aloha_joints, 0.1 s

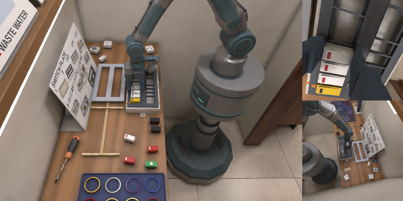R joints 14 33 119 2 33 -82, 462 -104 914, -8 4 -100, -91 40 9, 43. Torso joints 226. Base. Camera 766 616 1731, -30 -57 -76, -91 42 4
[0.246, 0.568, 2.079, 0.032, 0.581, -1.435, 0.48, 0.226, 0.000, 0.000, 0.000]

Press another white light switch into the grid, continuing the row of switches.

[0.242, 0.593, 2.071, 0.020, 0.575, -1.420, 0.38, 0.226, 0.000, 0.000, 0.000]
